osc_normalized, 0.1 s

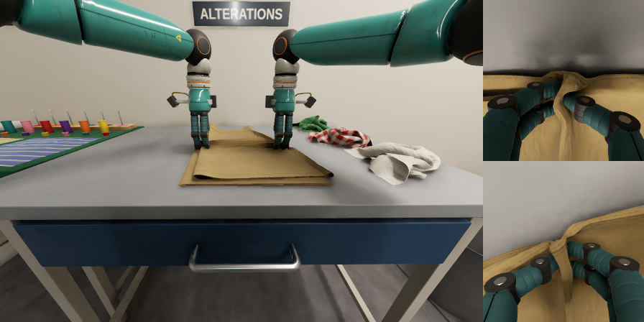R 638 -111 779, 0 0 -100, -100 0 0, 2, tips 0 -9 143, 12 9 145, -12 11 145. L 638 108 780, 0 1 -100, 100 1 0, 0, tips 0 7 143, 12 -8 145, -12 -9 144. Base. Head 0 23. Camera 184 0 917, 92 0 -39, 0 -100 0

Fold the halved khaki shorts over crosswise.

[-0.002, 0.003, 0.023, 0.000, 0.000, 0.000, 1.00, 0.000, 0.000, 0.000, 0.000, 0.000, 0.000, 0.000, 0.000, 0.000, -0.001, -0.001, 0.021, 0.000, 0.000, 0.000, 1.00, 0.000, 0.000, 0.000, 0.000, 0.000, 0.000, 0.000, 0.000, 0.000, 0.000, 0.000, 0.000, 0.000, 0.000]
